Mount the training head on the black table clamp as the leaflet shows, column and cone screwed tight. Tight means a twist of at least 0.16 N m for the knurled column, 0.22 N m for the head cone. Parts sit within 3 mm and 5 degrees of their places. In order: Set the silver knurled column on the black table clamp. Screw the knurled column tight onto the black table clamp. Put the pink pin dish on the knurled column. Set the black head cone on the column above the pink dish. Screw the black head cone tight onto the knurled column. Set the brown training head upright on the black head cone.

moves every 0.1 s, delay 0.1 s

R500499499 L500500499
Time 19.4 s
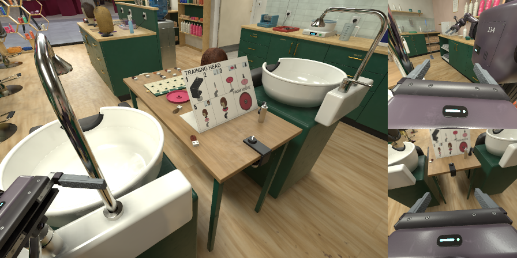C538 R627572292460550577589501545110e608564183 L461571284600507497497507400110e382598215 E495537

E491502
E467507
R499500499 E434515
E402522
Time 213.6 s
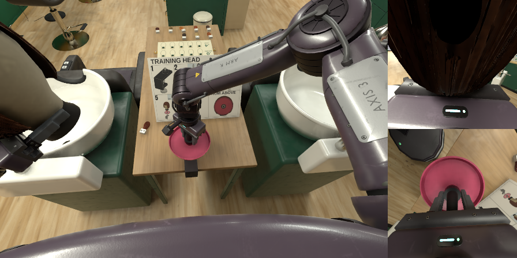C558 R497657337501600500439501579041e553543314 L430575312559489580581500441058e381531199 E496557

R500499499500553501500
R500499499501554500500
R500499499501553500500
R500499499501553501500
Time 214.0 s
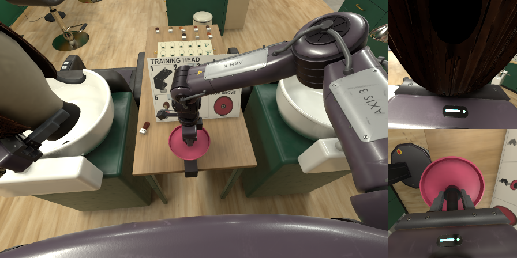C558 R497657337501600499525500597041e557550315 L430575312559489580581500441058e380531199 E496557

R500499499501553501500
R500499500501554500500
R500499500501554500500
R501499500501553500500
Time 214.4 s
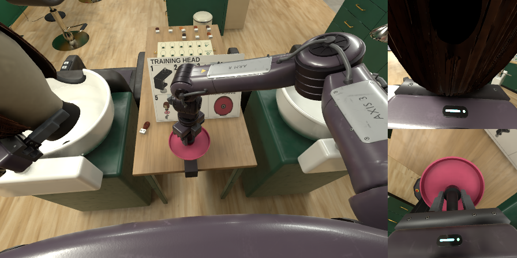C558 R497658337500600499588500548041e560558314 L430575312559489580581500441058e380531199 E496557

R501499500501553500500
R501499500501553500500e500512499
R501499500501553500500e498504500
R501499500500553500500e498501500
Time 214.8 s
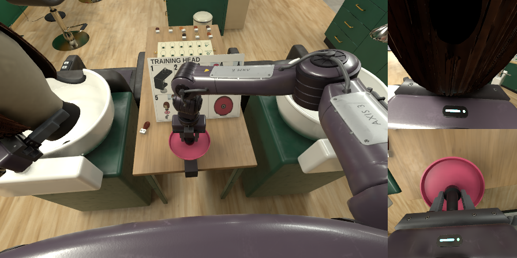C558 R497657337500600500598500480041e562562314 L430575312559489580581500441058e381531199 E496557

R501499500500553499500e496500500
R501499500500553499500e496500500
R501499500500553500500e497502500
R502499499500553500500e498502500
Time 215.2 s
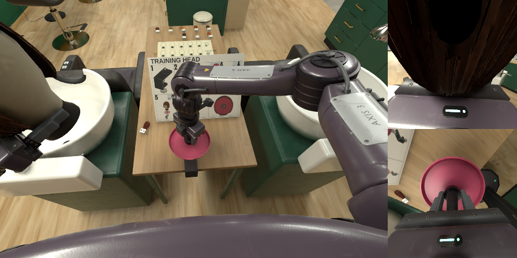C558 R497657337500600500553500415041e562563314 L430575312559489580581500441058e381531199 E496557

R502499499500553500500e496498501
R502499499500553500500
R502499499500554499500e497499500
R502499499500554500500
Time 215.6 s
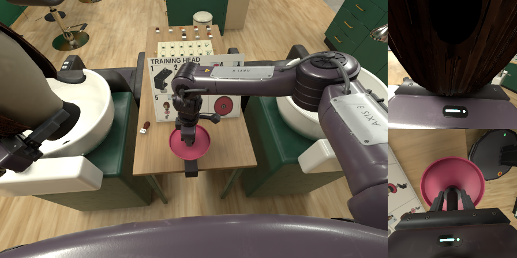C558 R497658337500600500475500403041e562563314 L430575312559489580581500441058e381531199 E496557

R501499499500553500500e498498500
R501499499500553500500
R501499499500544500500
R501499499500524500500
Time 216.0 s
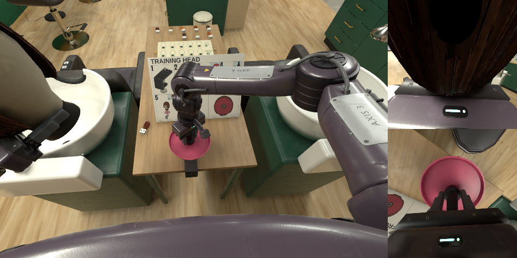C558 R497657337500600500413500451041e563565313 L430575312559489580581500441058e381531198 E496557

hold
hold
R501499499500500500510
hold
hold
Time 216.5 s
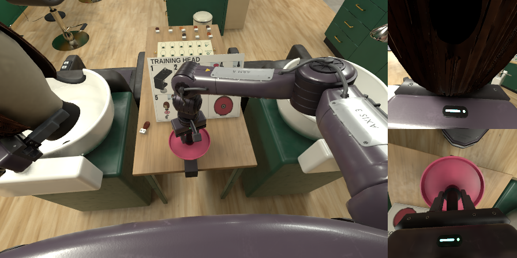C558 R497657337500600500407500462041e562565313 L430575312559489580581500441058e381531199 E496557

hold
R502499498500499500500
R502499498500482500500e498492501
R502499499500460500500
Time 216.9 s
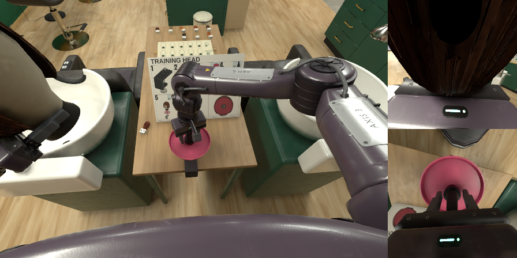C558 R497657337500600500409500458051e562564313 L430575312559489580581500441058e381531198 E496557

R501499499500449500500
R501499498500447500500
R501499498500447500500e493486502
R501499499500447500500
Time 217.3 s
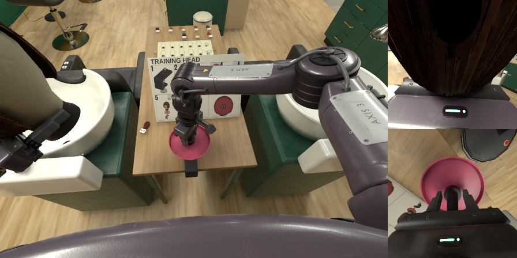C558 R497658337500600500463500407051e561558314 L430575312559489580581500441058e381531199 E496557

R501499499500447500500e491484501
R501499499500447501500
R501499499500447501500
R502499498500447500500e491486500
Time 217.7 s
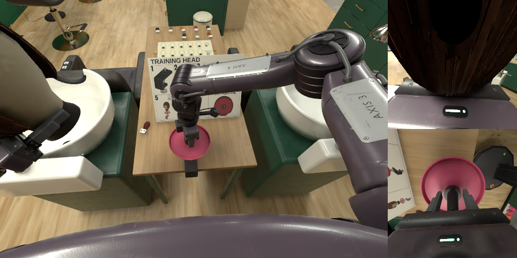C558 R497658337500600500542500409051e558552315 L430575312559489580581500441058e381531199 E496557

R502499499500447500500
R501499499500447500500e488484499
R501499499500447500500
R501499499500448500500e492491499
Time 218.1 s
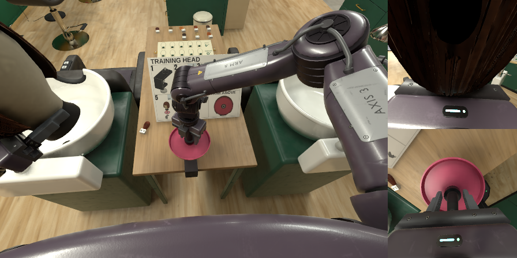C558 R497658337501600500598499478051e554544314 L430575312559489580581500441058e381531199 E496557

R501499499500448501500e495496499
R501499499500447501500e499500500
R502499499500447500500e498501500
R502500499500447500500e497502500
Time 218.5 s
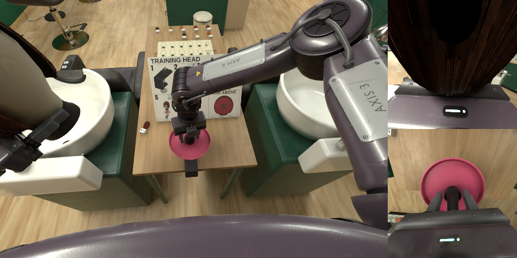C558 R497657337500600500583500555051e553543314 L430575312559489580581500441058e381531199 E496557

R501500499500447500500e498501500
R501499499500447500500e498500500
R501499498500447500500e499501500
R501499498500447501500e499500500
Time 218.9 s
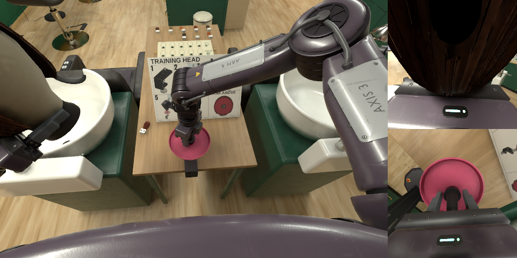C558 R497657337501600500527500596051e553543314 L430575312559489580581500441058e381531198 E496557

R502499499500447501500e499500500
R502499499500447500500e498501500
R501500498500447500500
R501499499500449500500
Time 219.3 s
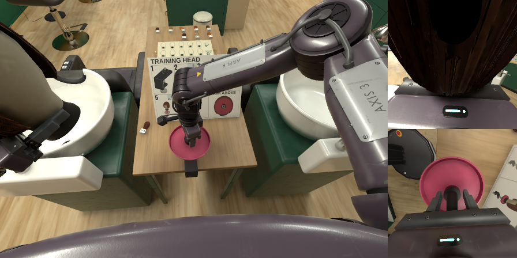C558 R497657337500600500440500580051e552541314 L430575312559489580581500441058e381531198 E496557

R501498499500466500500
R501499499500486500500
hold
R502499499500501500484
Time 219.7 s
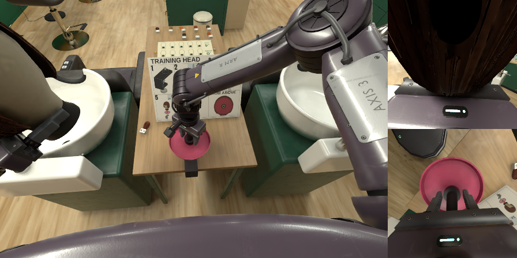C558 R497657337500600500418500557051e550539313 L430575312559489580581500441058e381531198 E496557

R502499499500501500500
hold
hold
hold
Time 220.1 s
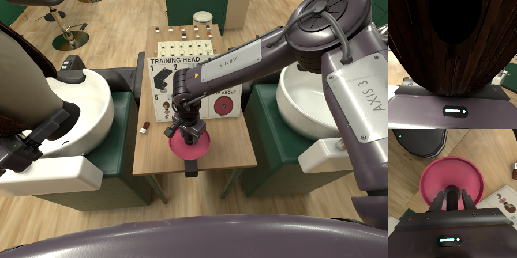C558 R497657337500600500418500558041e550539313 L430575312559489580581500441058e381531198 E496557

hold
R501499499500501500493
R501499499500518500504
R501499499500540500500
R501499499500551500500
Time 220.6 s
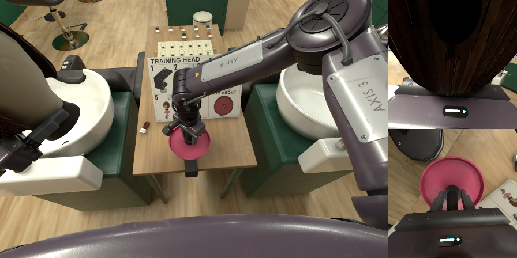C558 R497657337501600500439501579041e552541314 L430575312559489580581500441058e381531198 E496557

R501499499500553500500
R500499499500553500500
R500499499501553500500
R500499499501553500500
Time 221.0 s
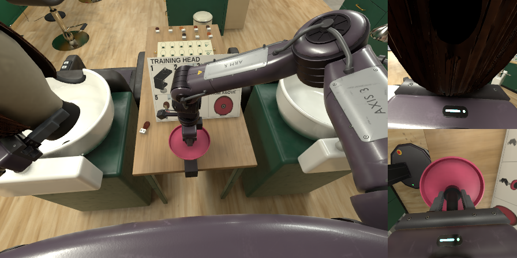C558 R497657337501600500515500599041e556549315 L430575312559489580581500441058e381531198 E496557

R500499499500553500500
R500499499501553500500
R501499499501553500500
R501499500501553500500
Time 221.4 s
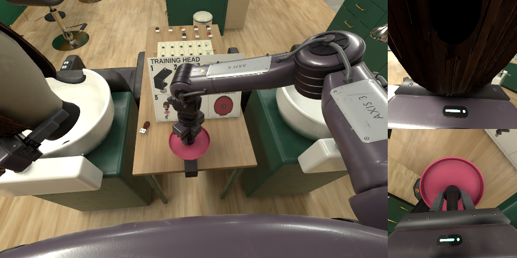C558 R497657337501600499582500557041e560556314 L430575312559489580581500441058e381531198 E496557

R501499500501553500500
R501499500501553500500
R501499500501553500500e499511499
R501499500501553500500e497504500
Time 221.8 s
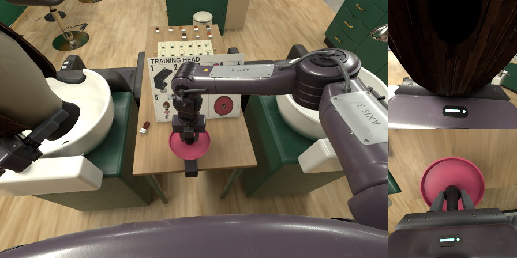C558 R497658337500600499598500480041e562562314 L430575312559489580581500441058e381531199 E496557

R501499500501553500500e498501500
R501499500500553500500e498501500
R501499500500553500500e497502500
R501499499500553499500e496499500
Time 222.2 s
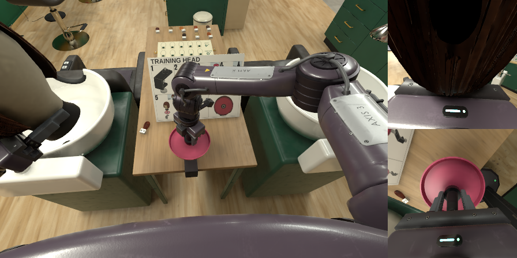C558 R497658337500600500553500415041e562563314 L430575312559489580581500441058e381531199 E496557

R502499499500553499500e497500500
R502499499500553500500e497498501
R502499499500553500500
R501499499500553500500e497501500
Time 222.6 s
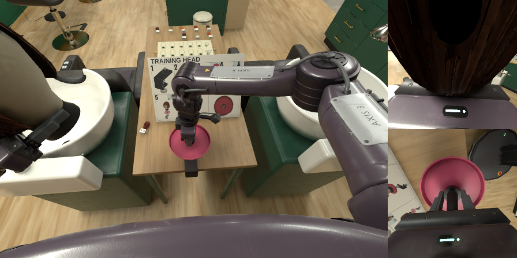C558 R497657337500600500465500406041e563564313 L430575312559489580581500441058e381531198 E496557

R501499499500554500500e497500500
R501499499500553500500e495498501
R501499499500551500500
R501499499500535500500
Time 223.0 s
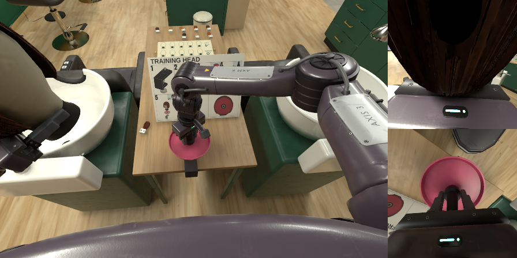C558 R497658337500600500413500451041e562564313 L430575312559489580581500441058e381531198 E496557

R501499499500514500500
hold
hold
R501499499500500500510
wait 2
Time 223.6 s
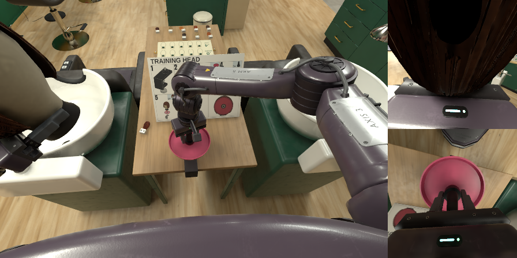C558 R497658337500600500407500462041e562565313 L430575312559489580581500441058e381531198 E496557

hold
hold
hold
R502499498500491500500
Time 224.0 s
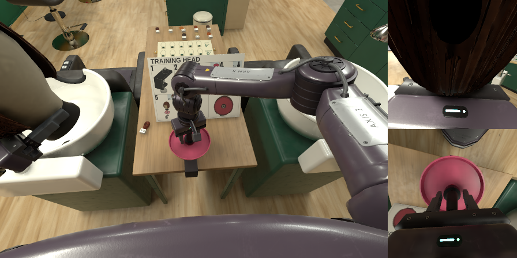C558 R497658337500600500407500462051e562565313 L430575312559489580581500441058e381531198 E496557

R502499498500470500500e495490502
R501499499500454500500
R501499499500448500500
R501500498500447500500e495486501
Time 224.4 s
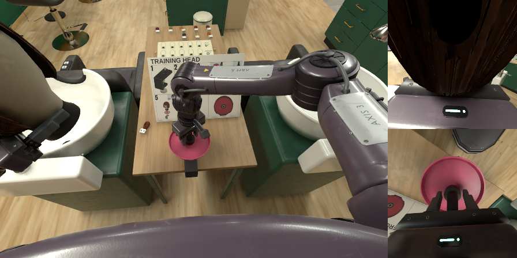C558 R497658337501600500437500422051e561560314 L430575312559489580581500441058e381531198 E496557

R501499499500447501500
R501499499500447500500
R502499499500447500500e491485501
R502499498500447500500
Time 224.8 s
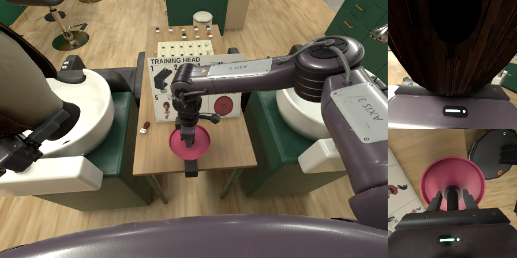C558 R497658337501600500513500401051e559554315 L430575312559489580581500441058e381531199 E496557

R501499498500447500500
R501499499500447500500e490484500
R501499499500447501500
R501499499500447501500
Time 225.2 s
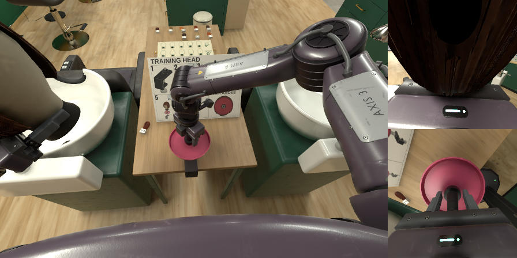C558 R497658337500600500587500450051e555547314 L430575312559489580581500441058e381531199 E496557

R502499499500447500500
R501499499500448500500e493494499
R501499499500448500500e498501500
R502499499500447500500e499502500
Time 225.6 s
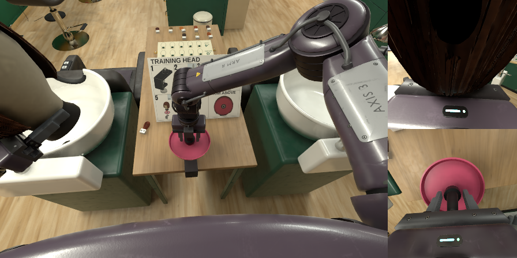C558 R497658337500600500598500518051e553543314 L430575312559489580581500441058e381531198 E496557

R502499499500447501500e499502500
R501499498500447501500e498501500
R501499499500447500500e496500500
R501500499500447500500e496501500
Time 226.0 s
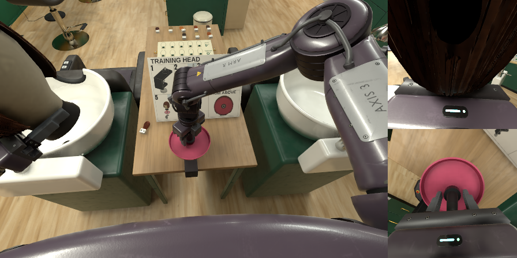C558 R497658337500600500546500589051e553543314 L430575312559489580581500441058e381531198 E496557

R501500499500447500500e497501500
R501499499500447500500e498501500
R502499499500447500500e499502500
R502499498500447500500e499501500
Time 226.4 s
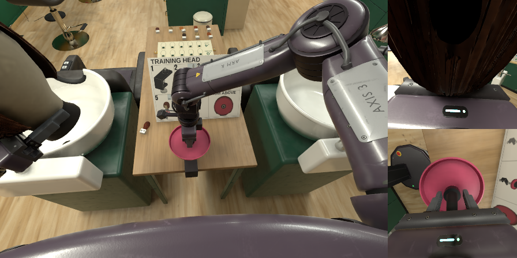C558 R497658337500600500477500597051e553543314 L430575312559489580581500441058e381531198 E496557

R501499498500447500500e498499500
R501499499500455500500
R501499499500476500500
hold
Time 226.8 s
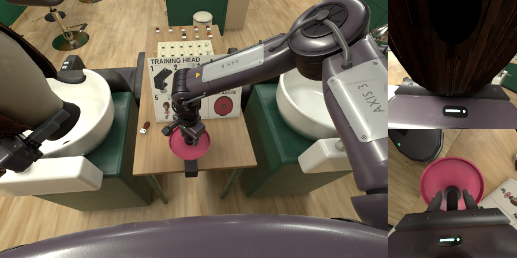C558 R497658337501600500420500559051e552542314 L430575312559489580581500441058e381531199 E496557

hold
R502499499500500500484
hold
hold
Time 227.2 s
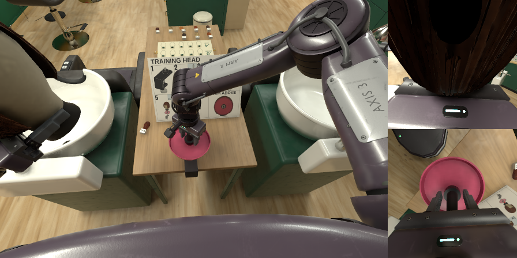C558 R497658337501600500418501558049e552542314 L430575312559489580581500441058e381531199 E496557

hold
hold
hold
R501499499500509501493
R501500499500529501504
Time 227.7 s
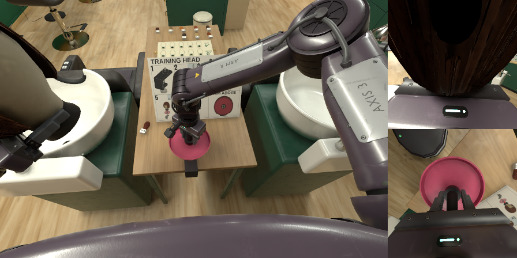C558 R497658337501600500419501559041e552542314 L430575312559489580581500441058e381531199 E496557

R501500499500546500500
R501500499500552500500
R501500499500553501500
R501500499501553500500
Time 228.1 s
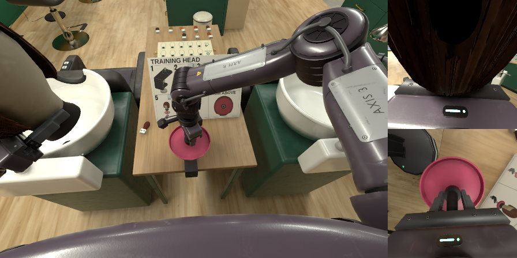C558 R497658337500600499485501599041e556549315 L430575312559489580581500441058e381531199 E496557

R501500499501553500500
R501500499501553500500
R501500499501553500500
R501500499501553500500
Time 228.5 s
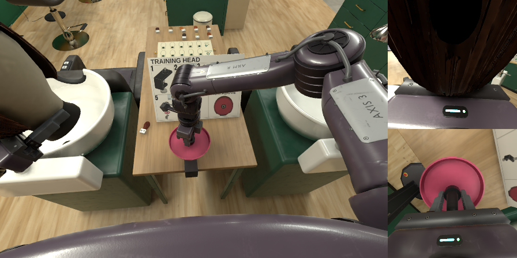C558 R497658337501600499553500585041e560556314 L430575312559489580581500441058e381531199 E496557

R501500499501553500500
R501500499501553500500e501512499
R501500499500553500500
R501500499500553500500
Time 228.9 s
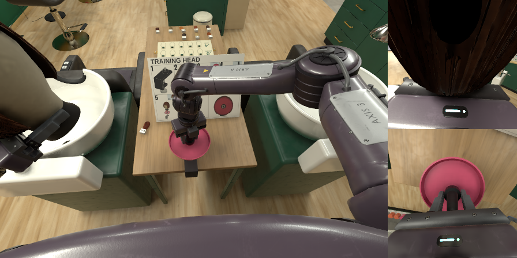C558 R497657337500600500598500520041e562562314 L430575312559489580581500441058e381531198 E496557

R501500499500553500500e497503500
R501500499500553500500
R501500499500553500500e498499500
R501500499500553500500e496496501
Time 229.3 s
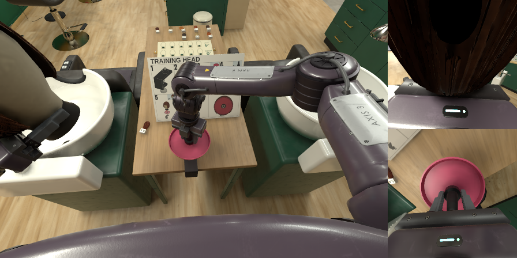C558 R497658337500600500575500434041e562563314 L430575312559489580581500441058e381531199 E496557

R501500499500553499500e496500500
R501500499500553499500e498502499
R501500499500553500500e497501500
R501500499500553500500e498499500
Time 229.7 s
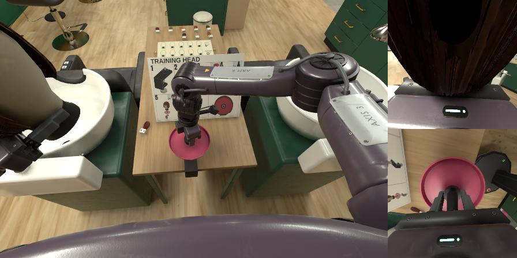C558 R497658337500600500515500401041e562563314 L430575312559489580581500441058e381531199 E496557

R501500499500553500500e497502500
R501500499500553500500e498499500
R501500499500553500500
R501500499500553500500e498500500
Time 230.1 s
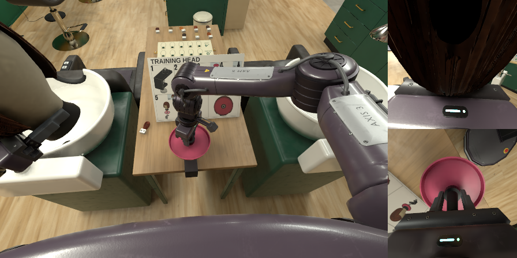C558 R497658337500600500439500421041e562564314 L430575312559489580581500441058e381531199 E496557

R501500499500545500500
R501500499500524500500
R501499499500507500500
hold
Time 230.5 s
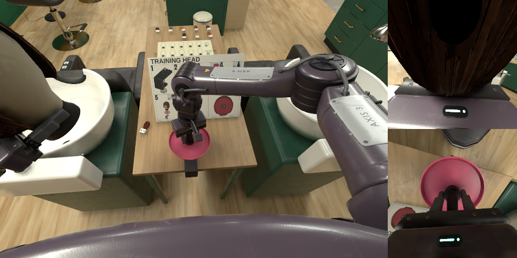C558 R497658337500600500408500462041e562564314 L430575312559489580581500441058e381531199 E496557

hold
R501499499500500500510
hold
hold
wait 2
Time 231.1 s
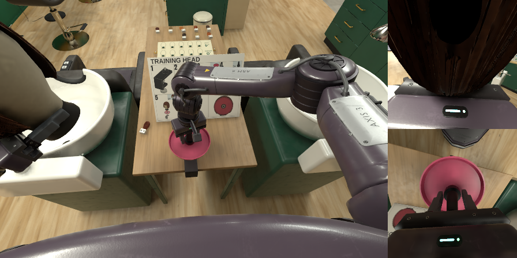C558 R497658337500600500408500462051e562564313 L430575312559489580581500441058e381531198 E496557

hold
R502500499500492500500
R502500499500471500500e494490502
R501499499500454500500
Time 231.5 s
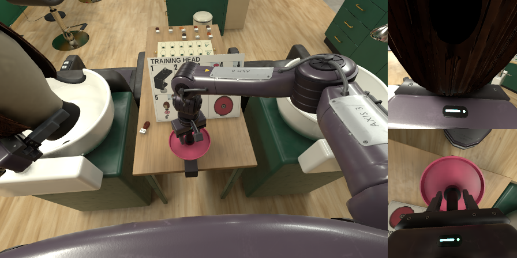C558 R497658337500600499417500444051e561562314 L430575312559489580581500441058e381531198 E496557

R501498499500448500500
R501499498500447501500
R501499498500447501500e494484501
R502499499500447500500
